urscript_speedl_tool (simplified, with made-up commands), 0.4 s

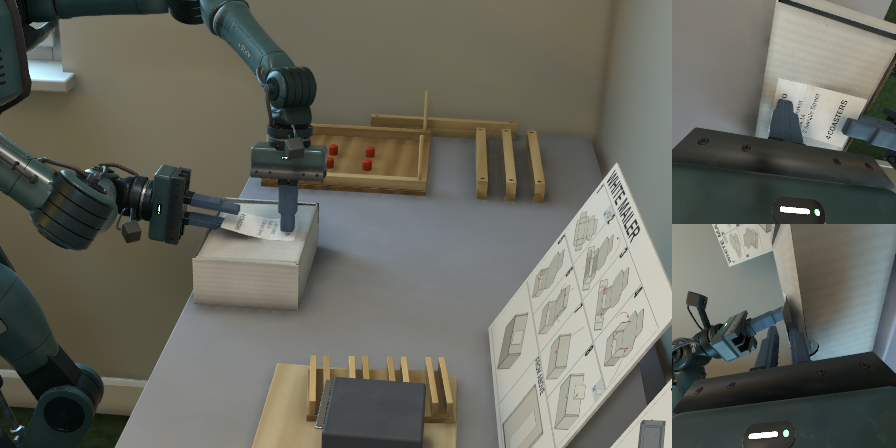R -148 680 1586, 98 14 -11, -14 99 1, 16. L -60 687 1580, -2 99 -16, -99 0 11, 0. Base. Camera 1575, 1 40 92, 100 -2 0

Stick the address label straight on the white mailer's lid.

right: speedl(in_tool([0.013, -0.013, -0.096, 0.00, 0.00, 0.00]), a=5)
right: rq_move(218)
left: speedl(in_tool([0.000, 0.000, 0.000, 0.00, 0.00, 0.00]), a=5)
left: rq_move(255)
set_base([0.000, 0.000, 0.000])
